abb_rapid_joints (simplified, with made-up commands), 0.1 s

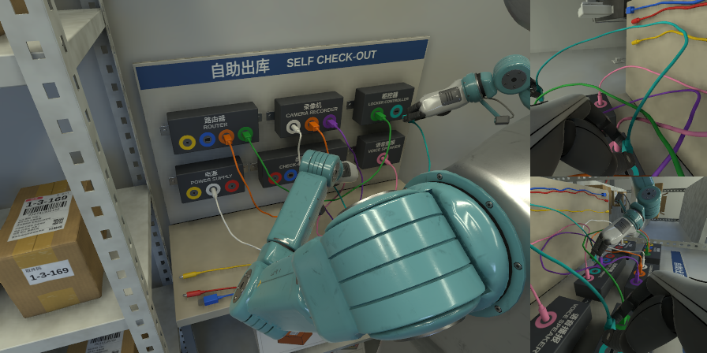R joints 40 53 -18 122 68 -63 -59, 538 -241 279, 76 -7 -65, 9 100 0, 3, tips 15 34 124, 15 60 126, 7 45 63. L joints 41 12 -44 100 32 -54 -63, 561 -27 136, 77 -7 -64, 9 100 0, 3, tips 15 -35 124, 16 -61 126, 7 -45 62. Torso joints 285. Base. Camera -62 400 625, 78 -30 -54, -38 -93 -2
T_ROB_R: MoveAbsJ [40.3,53.2,-17.7,122.1,68.2,-62.5,-59.4], v10, fine, tool0;
T_ROB_R: g_MoveTo 3.3;
T_ROB_R: Set_thumb [15.1,34.3,123.9];
T_ROB_R: Set_index [15.5,60.4,125.6];
T_ROB_R: Set_middle [6.7,44.8,62.5];
T_ROB_L: MoveAbsJ [40.7,11.9,-43.9,99.8,32.4,-54.5,-63.1], v10, fine, tool0;
T_ROB_L: g_MoveTo 2.9;
T_ROB_L: Set_thumb [15.0,-34.8,124.2];
T_ROB_L: Set_index [16.0,-60.7,125.6];
T_ROB_L: Set_middle [6.9,-44.8,62.4];
Set_torso [285.3];
Set_base [0.0,0.0,0.0];

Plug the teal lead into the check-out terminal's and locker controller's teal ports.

T_ROB_R: MoveAbsJ [42.0,52.3,-18.7,118.8,69.9,-62.5,-62.6], v150, fine, tool0;
T_ROB_R: g_MoveTo 0.0;
T_ROB_R: Set_thumb [16.0,43.7,121.0];
T_ROB_R: Set_index [16.5,50.8,122.5];
T_ROB_R: Set_middle [6.7,44.6,63.3];
T_ROB_L: MoveAbsJ [42.6,11.8,-44.1,96.7,35.6,-53.4,-65.1], v150, fine, tool0;
T_ROB_L: g_MoveTo 0.0;
T_ROB_L: Set_thumb [16.1,-45.2,121.1];
T_ROB_L: Set_index [17.4,-50.1,122.3];
T_ROB_L: Set_middle [6.9,-45.0,63.1];
